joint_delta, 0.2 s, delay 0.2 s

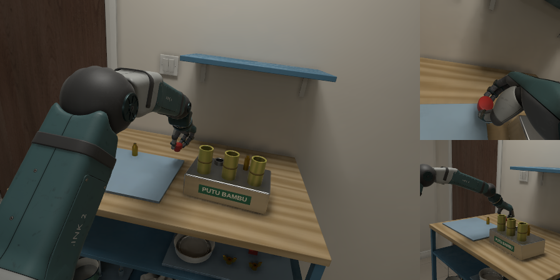R joints -16 34 75 28 35, 736 227 93, 8 38 -92, 98 -20 0, 28, tips 15 25 124, 24 68 125, 7 67 125. Torso joints 477. Camera 39 -225 458, 84 39 -37, 46 -88 12

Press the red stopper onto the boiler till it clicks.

R571452516531499485t501515496i499492498m500492498
